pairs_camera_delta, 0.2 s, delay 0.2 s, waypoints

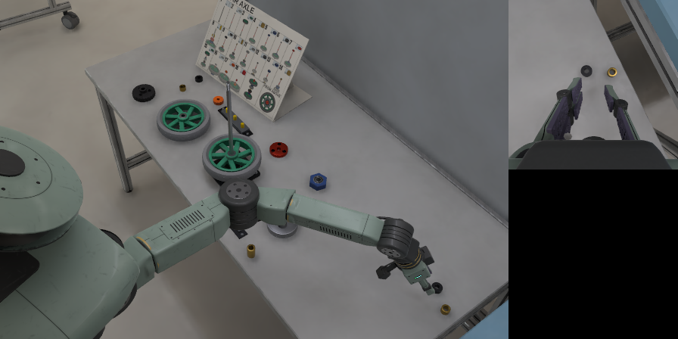R 427 278 1418, 48 52 71, 18 73 -66, 38. Base. Camera 1334, 0 -66 -75

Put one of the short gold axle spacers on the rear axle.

position x=+54 y=+33 z=-24 rotation rx=+0.4 ry=+1.7 rz=+0.6 | base forward=+0 left=+0 turn_left=+0.0
